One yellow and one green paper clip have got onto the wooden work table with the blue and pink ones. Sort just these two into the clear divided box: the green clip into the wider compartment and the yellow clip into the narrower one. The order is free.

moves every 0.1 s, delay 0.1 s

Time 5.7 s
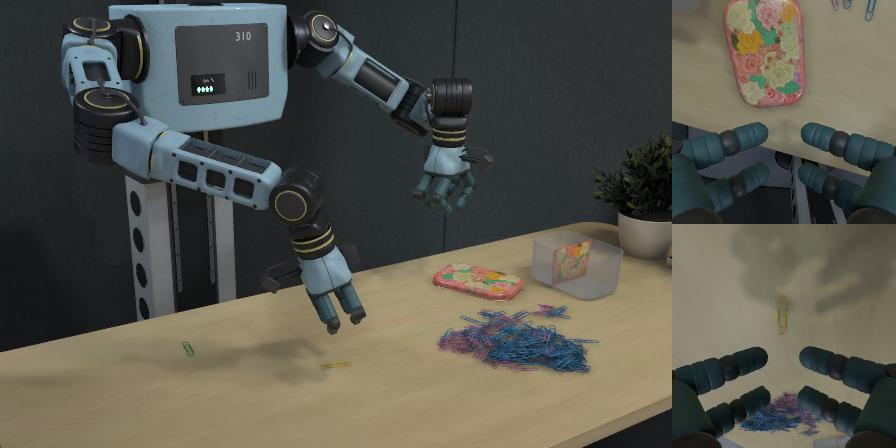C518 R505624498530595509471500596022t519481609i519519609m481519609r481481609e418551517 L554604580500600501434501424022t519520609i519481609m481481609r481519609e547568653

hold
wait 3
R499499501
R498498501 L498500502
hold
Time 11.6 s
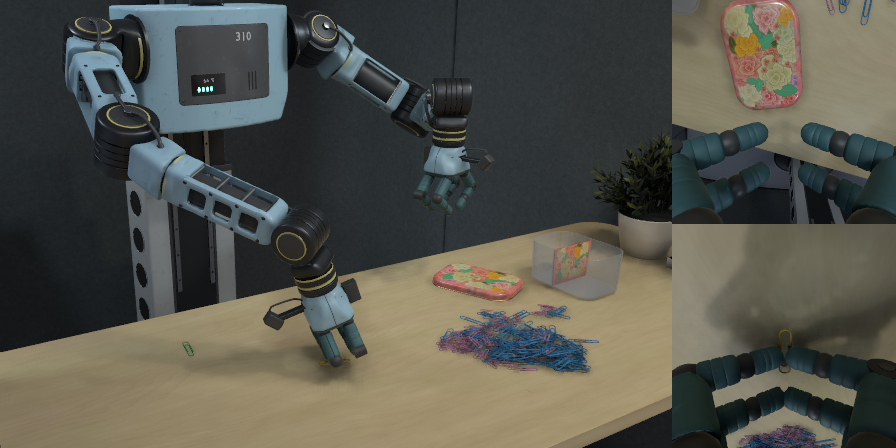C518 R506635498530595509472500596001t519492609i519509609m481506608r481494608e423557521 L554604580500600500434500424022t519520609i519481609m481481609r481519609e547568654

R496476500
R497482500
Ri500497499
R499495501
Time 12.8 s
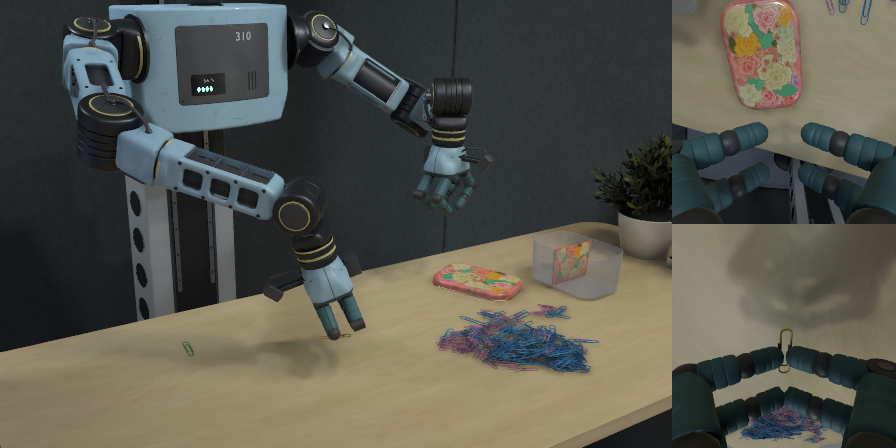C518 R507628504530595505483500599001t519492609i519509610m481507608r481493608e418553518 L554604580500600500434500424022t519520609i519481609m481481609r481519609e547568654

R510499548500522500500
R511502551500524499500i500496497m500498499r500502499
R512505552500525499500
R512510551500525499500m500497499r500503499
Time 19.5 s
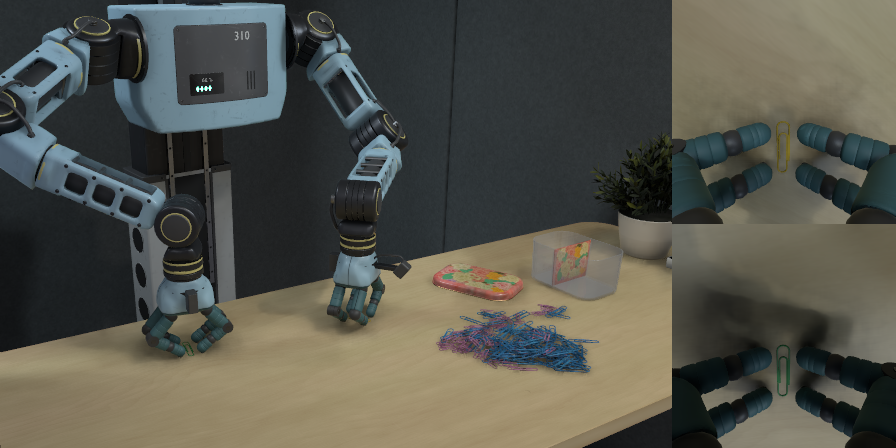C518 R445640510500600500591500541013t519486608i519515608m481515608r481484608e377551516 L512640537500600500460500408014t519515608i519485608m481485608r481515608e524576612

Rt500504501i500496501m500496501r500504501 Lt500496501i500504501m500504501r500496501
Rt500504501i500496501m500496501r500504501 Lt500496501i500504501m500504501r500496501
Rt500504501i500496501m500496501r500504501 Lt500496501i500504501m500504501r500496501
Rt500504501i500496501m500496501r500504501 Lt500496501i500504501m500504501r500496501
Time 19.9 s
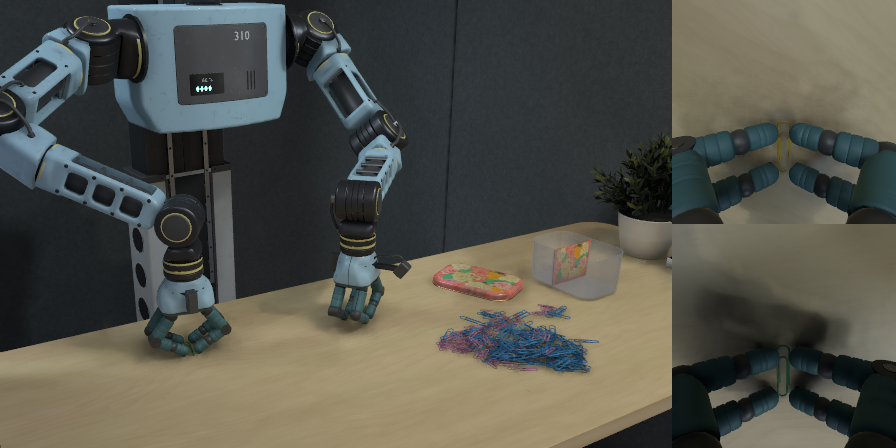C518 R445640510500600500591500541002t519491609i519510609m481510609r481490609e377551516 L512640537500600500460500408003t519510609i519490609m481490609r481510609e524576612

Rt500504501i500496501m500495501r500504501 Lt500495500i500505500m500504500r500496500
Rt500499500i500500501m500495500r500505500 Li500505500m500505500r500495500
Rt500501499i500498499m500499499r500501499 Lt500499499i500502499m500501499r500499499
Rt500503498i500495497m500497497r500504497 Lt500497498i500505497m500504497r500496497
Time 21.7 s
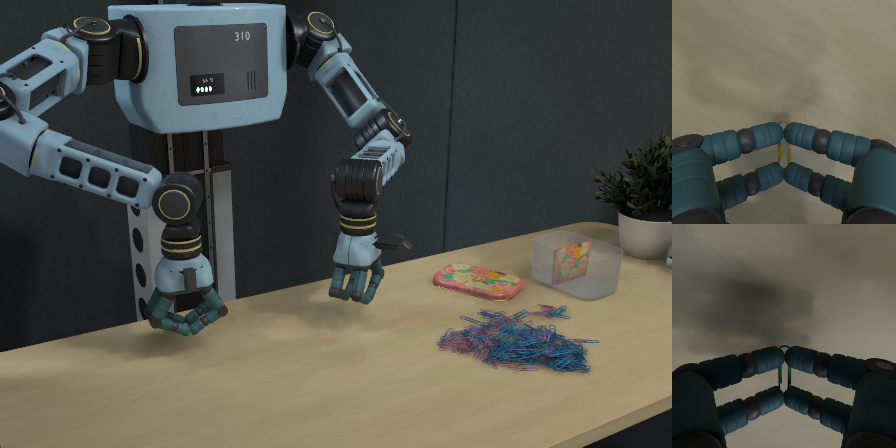C518 R445631510500600500591500540000t519493609i519508609m481507609r481492609e374547516 L512631537500600500460500408000t519507609i519492609m481493609r481507609e526575612

hold
R506497504500499500500 L505490504500502500500
R512494507500498500500 L511481507500504500500
R522493511500496500500e520502495 L525473513500506500500
R530494515500495500500e527503494 L537471519500508500500
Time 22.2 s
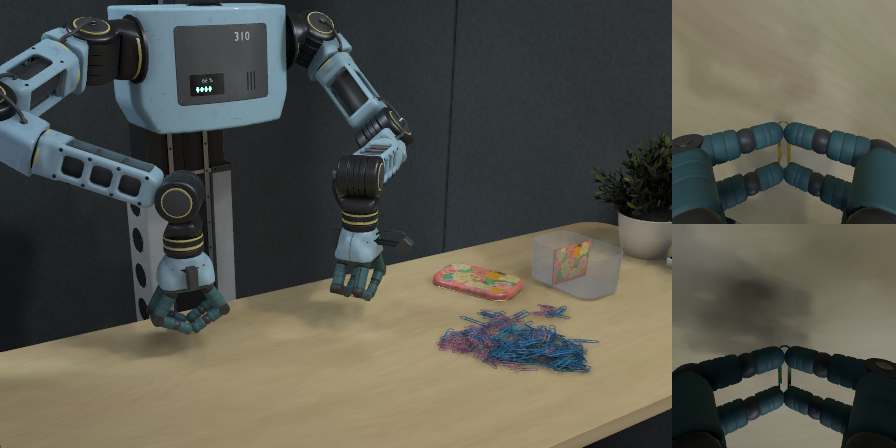C518 R448630512500600500591500542000t519493609i519508609m481507609r481492609e376548515 L515627539500600500457500410000t519507609i519492609m481493609r481507609e529574614

R535495518500494500500e534504494 L549473525500509500500
R538497519499493500500 L556476529500510500500
R540497520499492500500 L561480531500511500500
R541498521500492500500 L562483532500511500500
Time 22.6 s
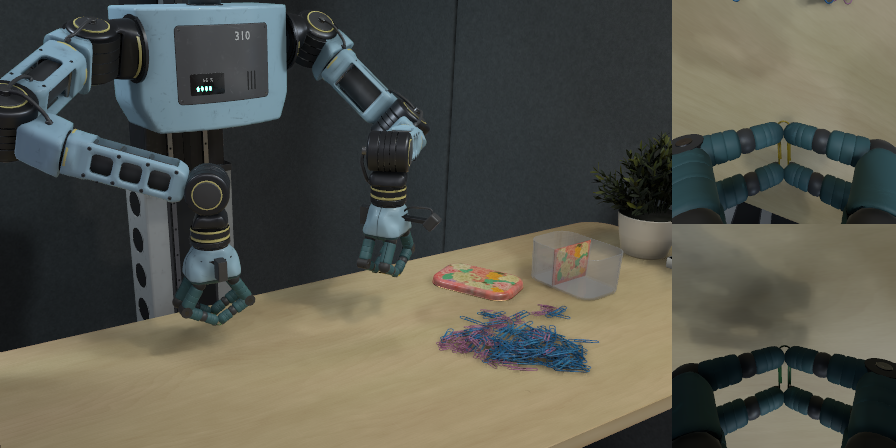C518 R459629517500600500587500549000t519493609i519508609m481507609r481492609e387549513 L532619546500600500448500415000t519507609i519492609m481493609r481507609e539570623

R541499521500493500500 L562486532500511500500e523487530
R540499521500493499500 L563488533500511500500e520487529
R540500521500493499500 L563490533500511500500
R540500521500492499500 L563491533500511500500
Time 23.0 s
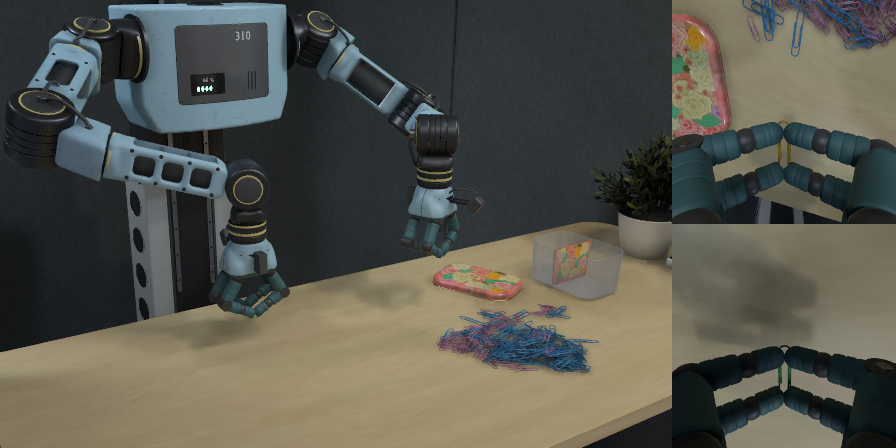C518 R473629523500600500583500556000t519493609i519508609m481507609r481492609e400552514 L552615556500600500438500422000t519507609i519492609m481493609r481507609e546565633

R540501521500492500500 L563493533501511500500
R540501520500492500500 L563493532500511500500
R540502520500493499500 L564495532500511499500
R540502520500493499500 L563496533500511499500
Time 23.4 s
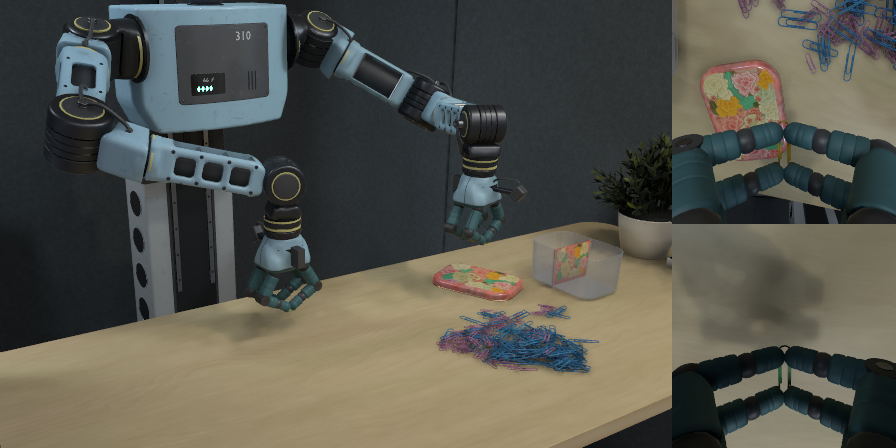C518 R486630529499600500578500563000t519493609i519508609m481507609r481492609e413554517 L573613566499600500429499430000t519507609i519492609m481493609r481507609e551560639

R540503521500493499500 L563497533500511499500
R539503520499492499500 L562499533500511499500
R538504520499493499500 L562501532500511499500
R537505519500493499500 L559503530500510499500
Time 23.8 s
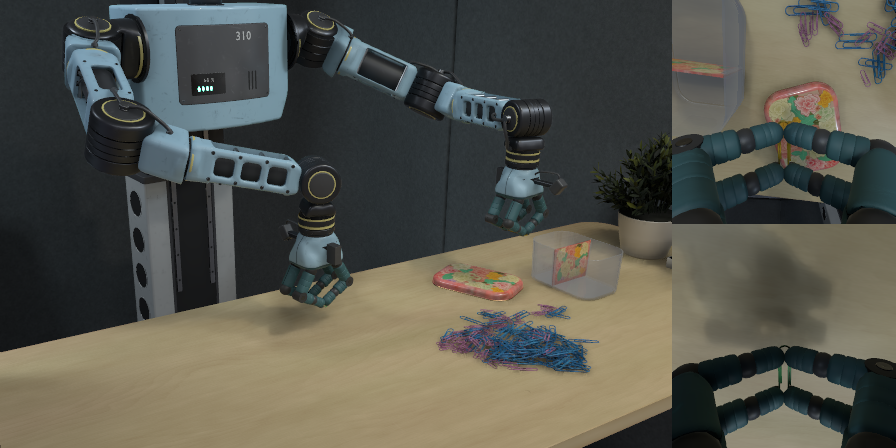C518 R499631535500600500573500569000t519493609i519508609m481507609r481492609e426556523 L594613576499600500421499439000t519507609i519492609m481493609r481507609e553556641

R532506516500494499500 L551505526500509499500
R525506513500495499500 L540506521500507499500
R515504508 L525504514500505499500
hold
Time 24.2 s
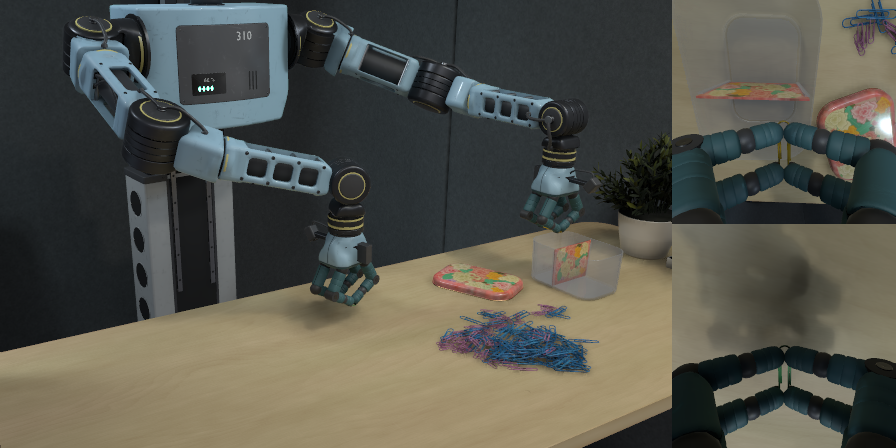C518 R508633539500600500568500573000t519493609i519508609m481507609r481492609e435557529 L609615583499600500416499446000t519507609i519492609m481493609r481507609e554552636

L503500503
hold
R499500500
hold
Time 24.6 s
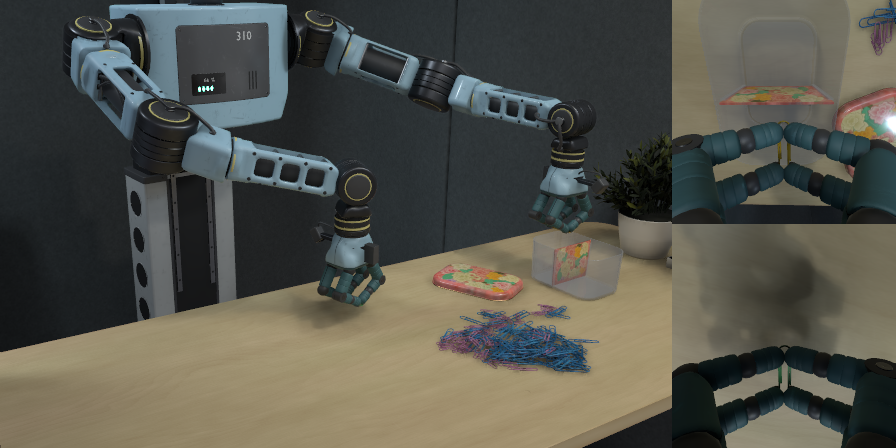C518 R509633540500600500568500573000t519493609i519508609m481507609r481492609e436557530 L610615583500600500415500447000t519507609i519492609m481493609r481507609e553552635

hold
hold
L497498500
R497499500 L496498500
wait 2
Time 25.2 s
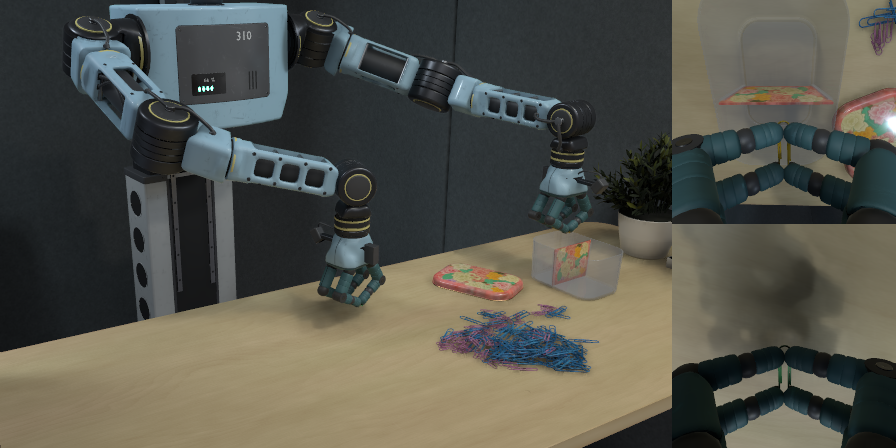C518 R509633540500600500568500573000t519493609i519508609m481507609r481492609e436557530 L609615583500600500415500447000t519507609i519492609m481493609r481507609e554552636

hold
hold
R499505500 L500504503
R499510500 L501509505
R498515500 L502515505
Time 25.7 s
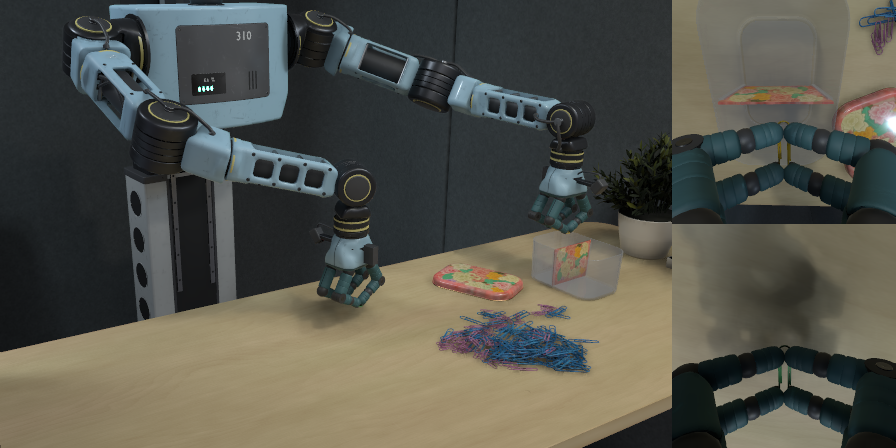C518 R509635539500600500568500573000t519493609i519508609m481507609r481492609e436558530 L610616584500600500415500447000t519507609i519492609m481493609r481507609e553552636

R498516500 L501518504
R498514500 L500518502
R499511500 L499515501
L499510501
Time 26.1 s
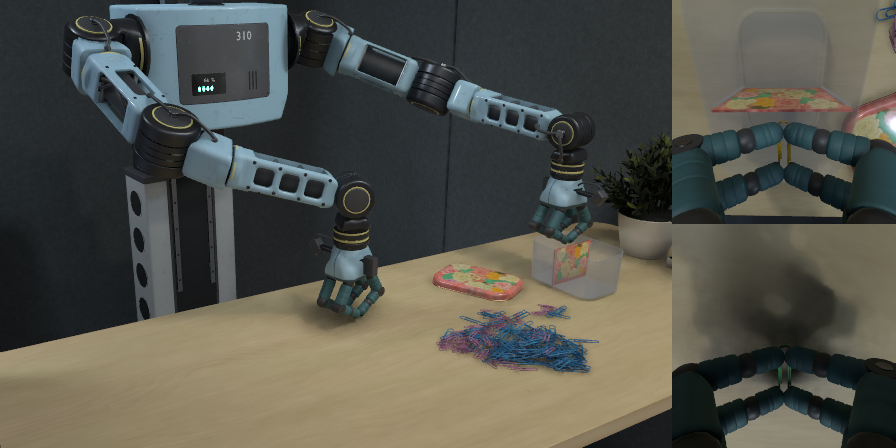C518 R509639539500600500568500573000t519493609i519508609m481507609r481492609e436560532 L611622584499600500415499447000t519507609i519492609m481493609r481507609e552554633

R499503501
hold
L498499501
hold
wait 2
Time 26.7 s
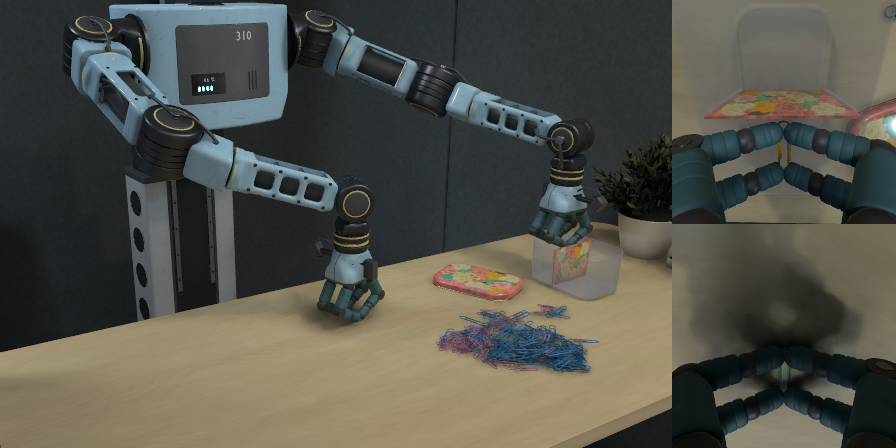C518 R509640539500600500568500573000t519493609i519508609m481507609r481492609e436560532 L611624584500600500415500447000t519507609i519492609m481493609r481507609e552554632

Rt500500499i500499498m500500498r500500498 Lt500500499i500501498m500500499r500500499
Rt500493499i500506499m500507499r500494499 Lt500507500i500494500m500493500r500507500
Rt500489500i500510500m500512500r500489500 Lt500511500i500490500m500489500r500511500
R498500500t500489501i500510501 Lt500510500i500490500m500489500
Rt500492501i500508501r500493501 Lm500493500r500507500
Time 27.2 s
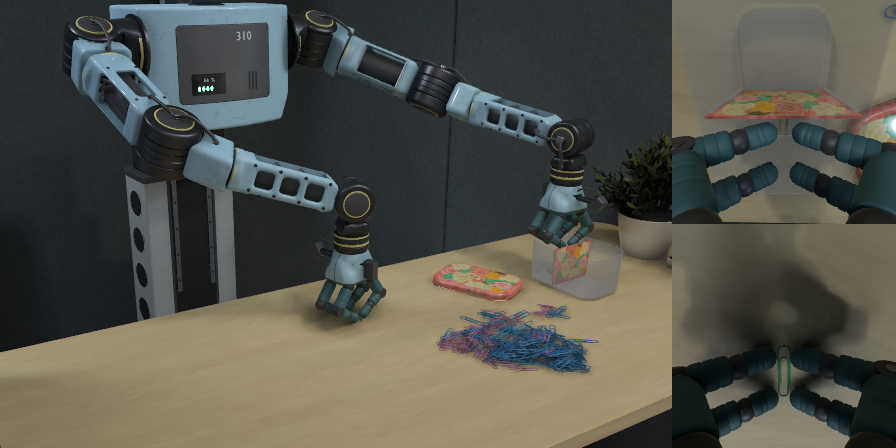C518 R509640540500600500568500573018t519483609i519517609m481517609r481483609e436560532 L611624585500600500415500447018t519518609i519483609m481483609r481517609e552554632

Li500497500
Rt500497500i500504500
R499499500 L498497500
R499493500 L498491500
R498484499t500499501r500498501 L496483499
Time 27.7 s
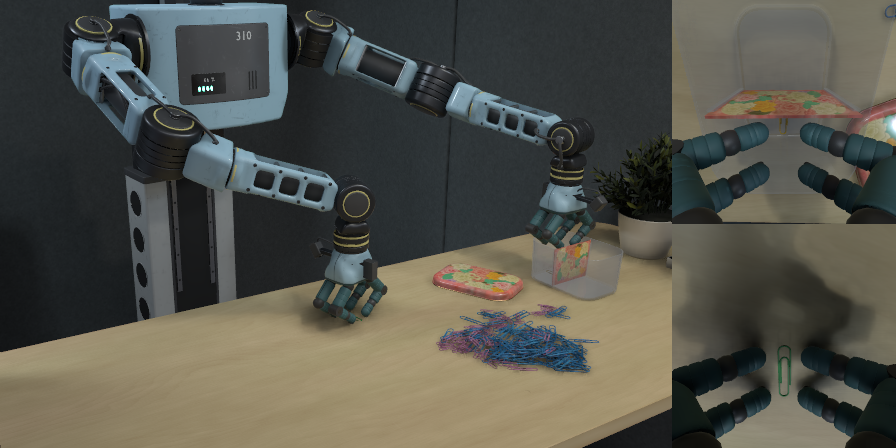C518 R509640540500600500568500573025t519479609i519521609m481519609r481482609e436560532 L611623584500600500415500447021t519519609i519481609m481481609r481519609e552554633

R491471495t500501500i500498499m500498499r500501499 L486477495500499500500
R482461490t500503499i500495498m500496498r500505498 L473474490500498500500
R471456483t500501499i500499499m500499499r500502499e472477469 L457478483500497500500e501509522
R462455477t500501500i500500501m500502501r500499501 L445485477500496500500
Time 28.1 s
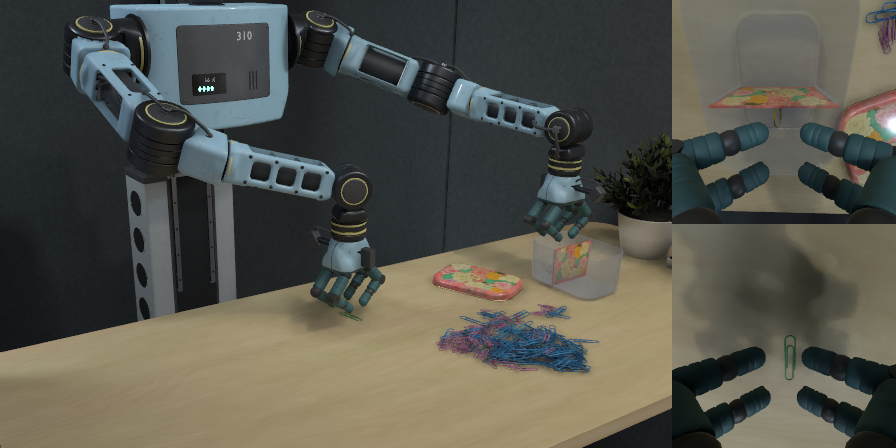C518 R506631538501600500568500573022t519481608i519518608m481517608r481483608e431555525 L606617582500600500416500446021t519519609i519481609m481481609r481519609e554554639

R454457472 L438492473500495500500
R450460470 L435496472500495500500
R447463468 L434499472500495501500
R446465467r500499500 L434501471500495501500
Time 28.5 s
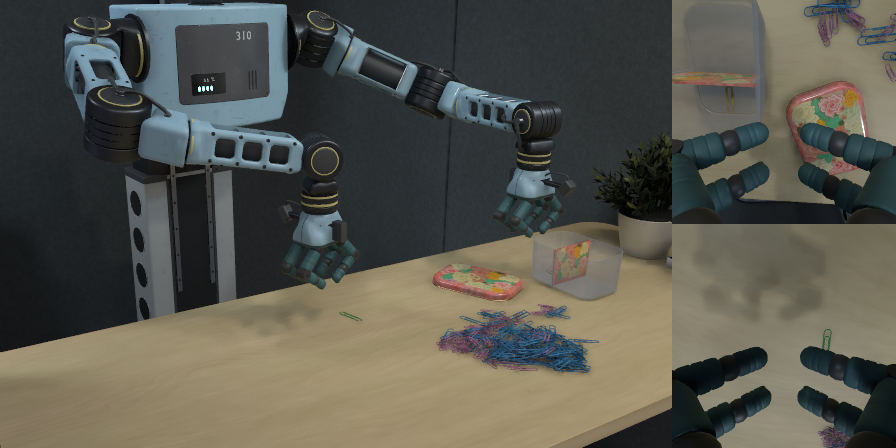C518 R490616528501600500568499573022t519481609i519519609m481519609r481482609e415548515 L585614573501600500419501441021t519519609i519481609m481481609r481519609e552558643

R445468466 L434503471500495501500
R444470466 L434504470500495501500
R443472465 L434505471500495501500
R442475465 L434505471500496501500
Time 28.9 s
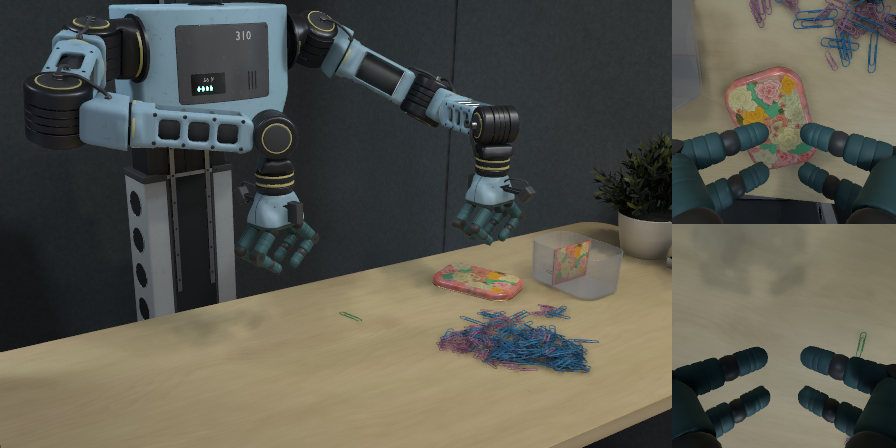C518 R475608519501600500568499573022t519481609i519519609m481519609r481481609e396542511 L567615565500600500422500438021t519519609i519481609m481481609r481519609e550562639

R443478465 L435506471500496500500
R444482466 L435507471500496500500e482517472
R450487470 L436509472500495500500
R459491476 L436510472499495501500
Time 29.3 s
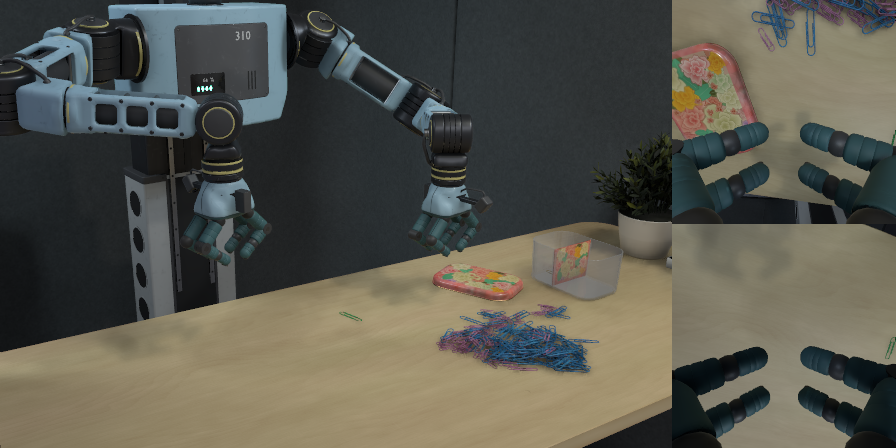C518 R457601508501600500568499573022t519481609i519519609m481519609r481481609e378538513 L546617556501600500425501434021t519519609i519481609m481481609r481519609e545567631

R473495485 L436512472499495501500
L437513472499496501500
L439515473500496500500
L442517474500496500500
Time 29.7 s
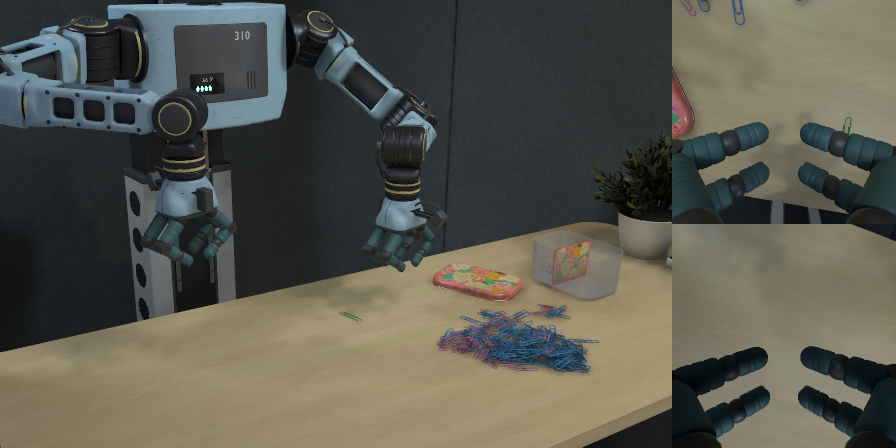C518 R448600503501600500568499573022t519481609i519519609m481519609r481481609e373537515 L526622547500600500429500430021t519519609i519481609m481481609r481519609e537571621

L450518478500496500500
L460517483499497500500e474510480
R500499501 L475512490
L487507496
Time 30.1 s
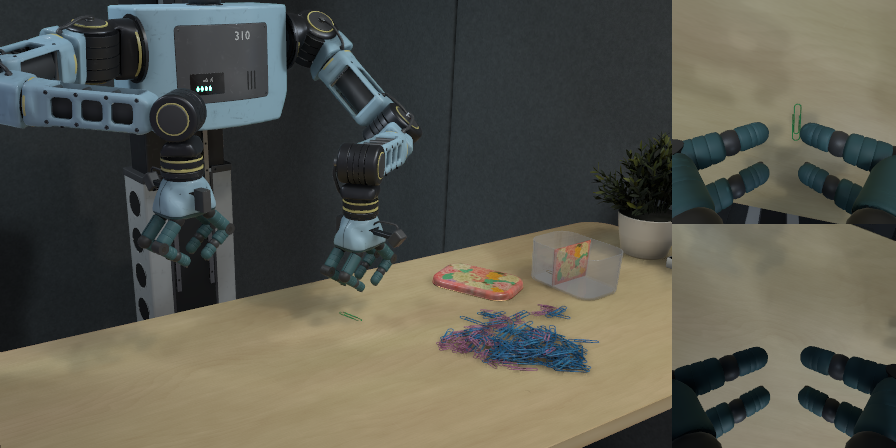C518 R448600503500600500568499573022t519481609i519519609m481519609r481481609e373537515 L509628540500600501432501427021t519519609i519481609m481481609r481519609e528574614

hold
hold
hold
hold
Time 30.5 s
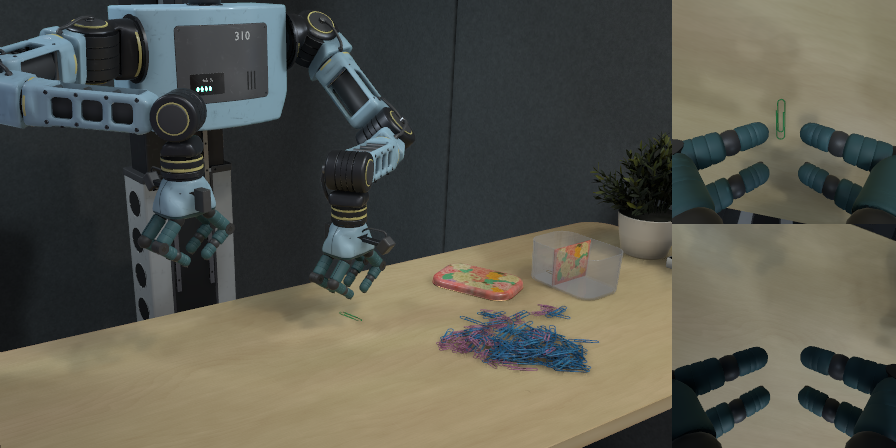C518 R448600503500600500568499573022t519481609i519519609m481519609r481481609e373537515 L508629539500600500432500427021t519519609i519481609m481481609r481519609e527575614

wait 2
R501499502 L502500502
L503500502
hold
R501499502
hold
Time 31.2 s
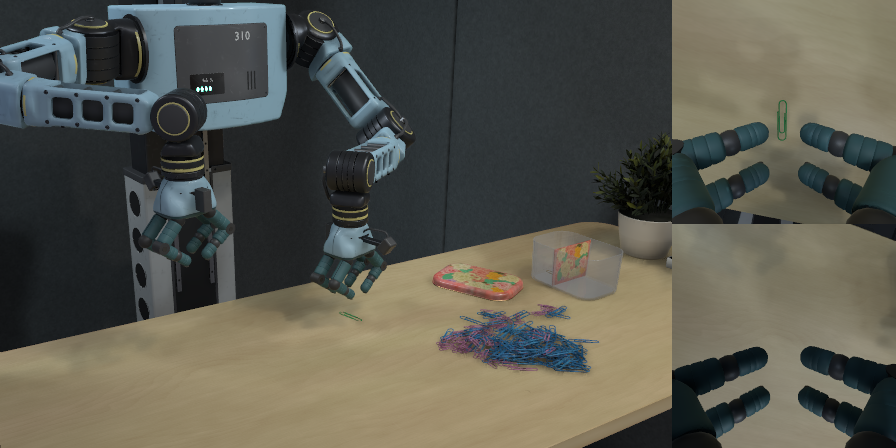C518 R448600503500600500568499573022t519481609i519519609m481519609r481481609e373537514 L509629540500600500432500427021t519519609i519481609m481481609r481519609e528575614

hold
hold
L501508501
L501516502
L501524502
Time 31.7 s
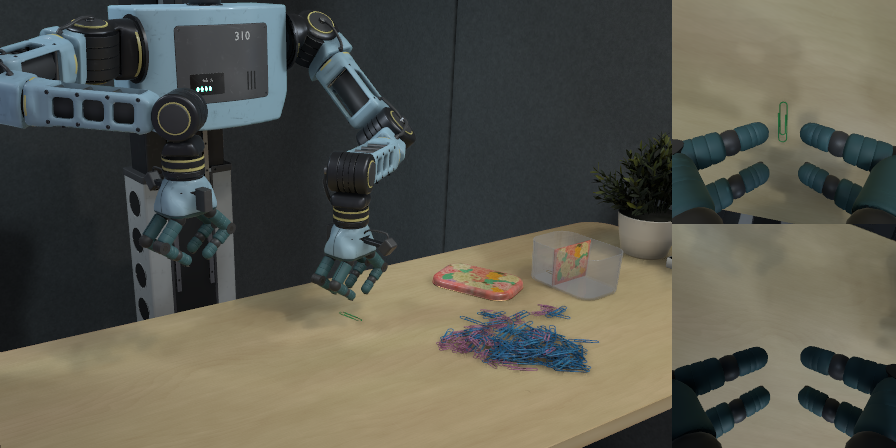C518 R449599503500600500568499573022t519481609i519519609m481519609r481481609e373537514 L509631539500600500432500427021t519519609i519481609m481481609r481519609e527575614

L501527502500501500500
L501525501
L500521501
L500513502
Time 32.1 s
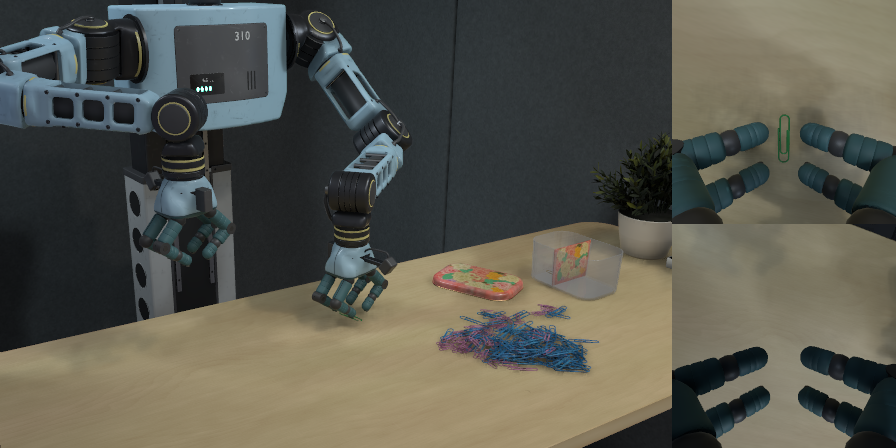C518 R449599503500600500568499573022t519481609i519519609m481519609r481481609e373537514 L509639540500600501431501427021t519519609i519481609m481481609r481519609e526576614

L500507501
hold
hold
Lr500500501
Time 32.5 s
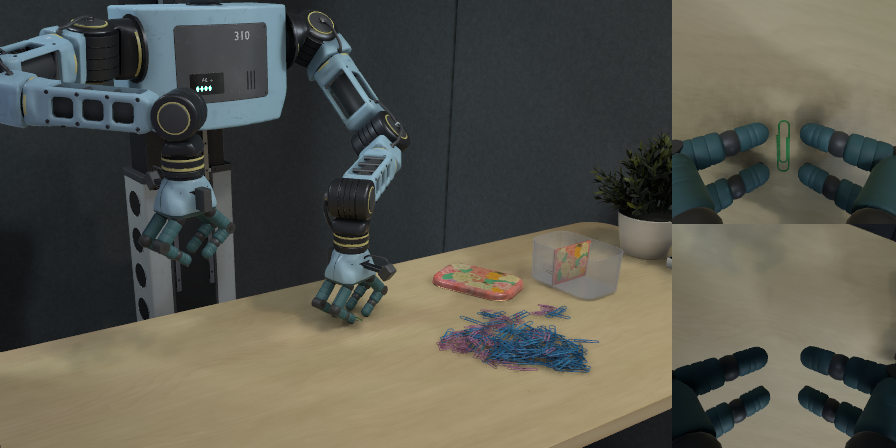C518 R448599503500600500568499573022t519481609i519519609m481519609r481481609e373537514 L509640540500600500431500428021t519519608i519481609m481481608r481519608e525577614

Lm500500501
Lt500496501i500504501m500504501r500496501
hold
Lt500495500i500505500m500505500r500496500
Lt500495500i500505500m500505500r500495500
Lt500495500i500505500m500504500
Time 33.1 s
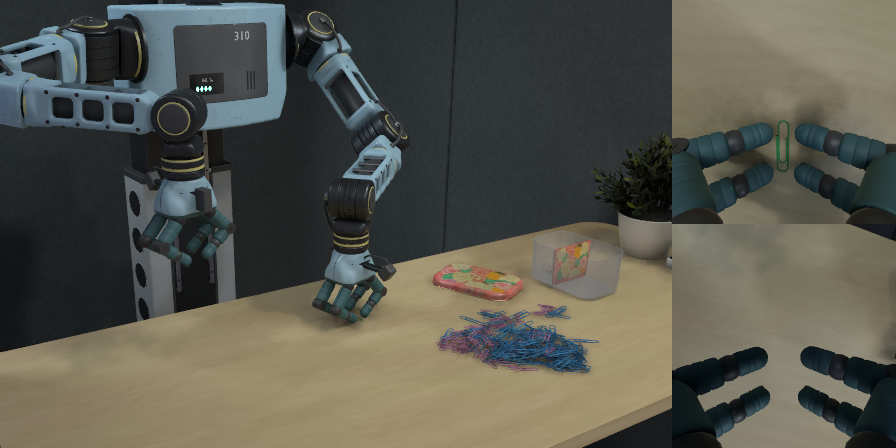C518 R448600503500600500568499573022t519481609i519519609m481519609r481481609e373537514 L509640539500600500431500428012t519514608i519486609m481485608r481515608e525577614

Lt500496501i500504501m500504501r500496501
Lt500496501i500504501m500504501r500496501
Lt500496501i500504501m500504501r500496501
Lt500496501i500504501m500504501r500496501
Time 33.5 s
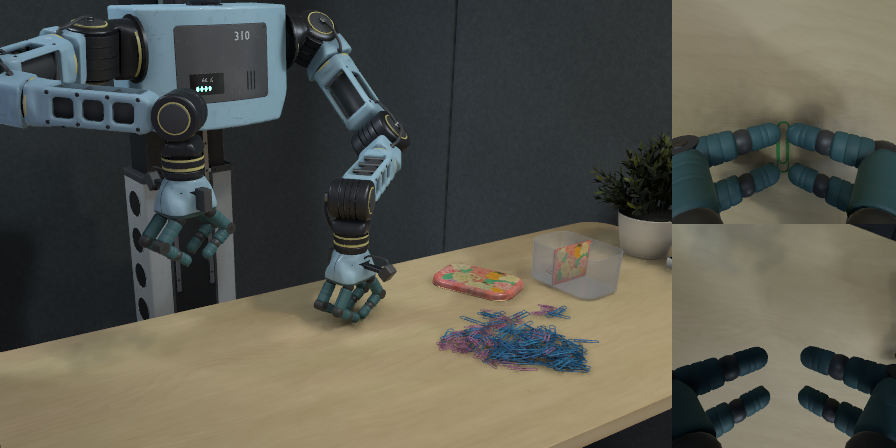C518 R449599503500600500568499573022t519481609i519519609m481519609r481481609e373537514 L509640539500600500431500428000t519507609i519492608m481491608r481509608e525577614

Li500504501m500504501r500496501
Lt500499500i500501500m500501500r500499500
Lt500497498i500504497m500504497r500497497
Li500505496m500505496r500495496
Li500505497m500505497r500495497
hold
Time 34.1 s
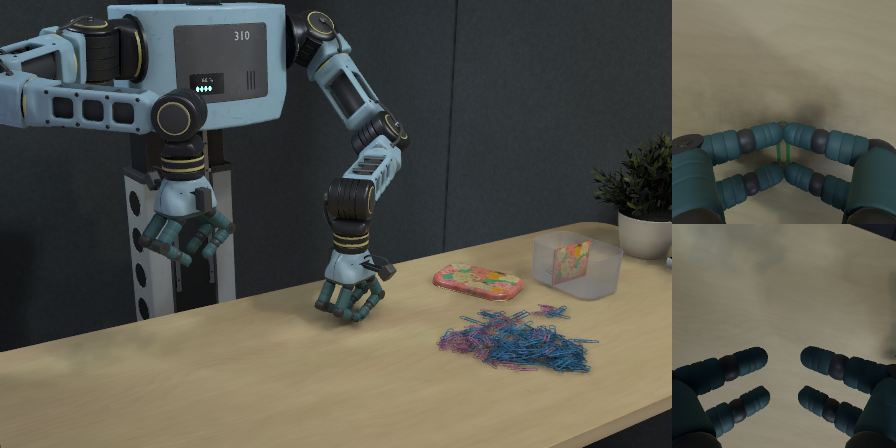C518 R449599503500600500568499573022t519481609i519519609m481519609r481481609e373537514 L509640539500600500431500428000t519506609i519492609m481492609r481508609e525577614

hold
L500498502
L500494502
L500488502
L500482501
L500478501
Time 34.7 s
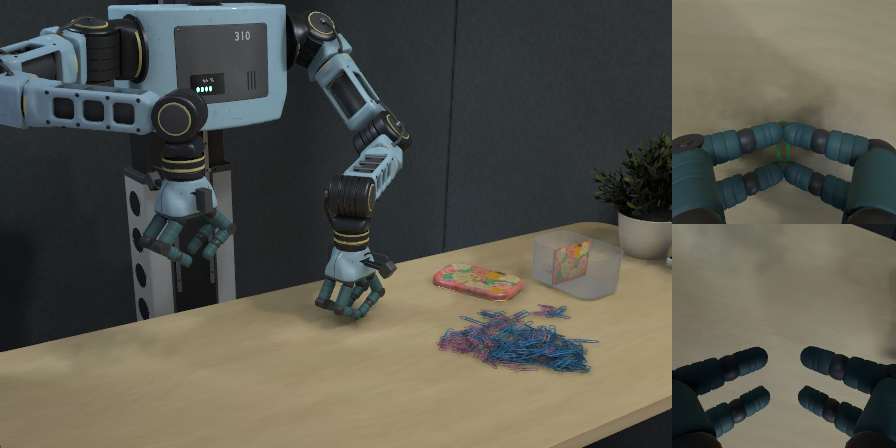C518 R449599503500600500568499573022t519481609i519519609m481519609r481481609e373537514 L509637540500600500431500427000t519507609i519492609m481492609r481508609e526576614

L500477501
L500482502
hold
L501495501
